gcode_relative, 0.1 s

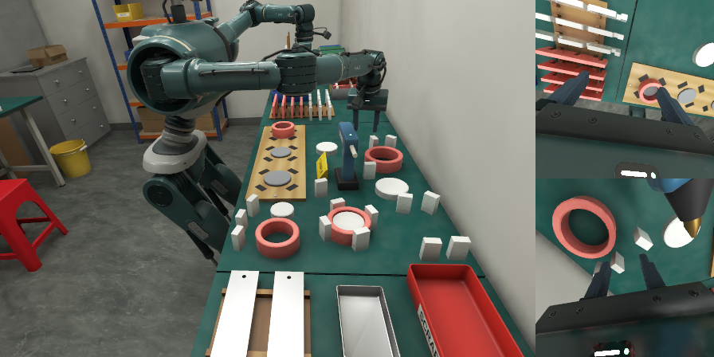R 560 4 109, 5 19 -98, -97 26 0, 47. L 373 309 207, 2 -1 -100, 1 -100 1, 110. Base. Camera 387 -942 513, -14 84 -52, 99 11 -8

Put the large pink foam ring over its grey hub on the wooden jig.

T1 G91 G1 X13.4 Y-18.9 Z0.2 A0.3 B0.1 C1.3 S47.1
